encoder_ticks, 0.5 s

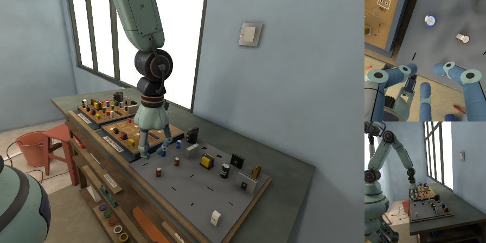R joints 9 21 132 5 20 82, 340 -56 888, 0 1 -100, -9 -100 -1, 30, tips 0 -23 147, 20 12 146, -20 12 147. Torso joints 291. Base. Camera 64 -404 1197, 69 59 -42, 68 -73 9
2153,2292,3547,2100,2277,2979,30,0,-23,147,20,12,146,-20,12,147,291,0,0,2048

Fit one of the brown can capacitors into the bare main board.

2223,2340,3535,2118,2244,2828,30,0,-23,147,20,12,146,-20,12,147,291,0,0,2048
